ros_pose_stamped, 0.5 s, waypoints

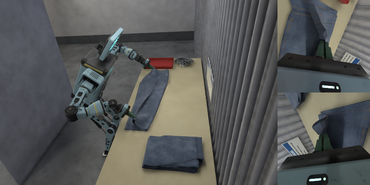R 479 -417 84, 79 1 -61, -61 0 -79, 4. L 507 443 83, 79 -1 -62, 62 -3 79, 4. Base. Camera 873 -1627 1127, -22 81 -54, 97 20 -10
right_pose: {position: {x: 0.4794, y: -0.4168, z: 0.0844}, orientation: {x: -0.634, y: 0.634, z: -0.310, w: 0.316}}
right_gripper: {position: 0.0038}
left_pose: {position: {x: 0.5068, y: 0.4432, z: 0.0834}, orientation: {x: 0.646, y: 0.626, z: 0.311, w: 0.307}}
left_gripper: {position: 0.0037}
base: {forward: 0.0000, left: 0.0000, turn_left: 0.000}

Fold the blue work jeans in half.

right_pose: {position: {x: 0.4468, y: -0.4174, z: 0.0564}, orientation: {x: -0.634, y: 0.634, z: -0.310, w: 0.316}}
right_gripper: {position: 0.0006}
left_pose: {position: {x: 0.4864, y: 0.4431, z: 0.0554}, orientation: {x: 0.646, y: 0.626, z: 0.310, w: 0.306}}
left_gripper: {position: 0.0007}
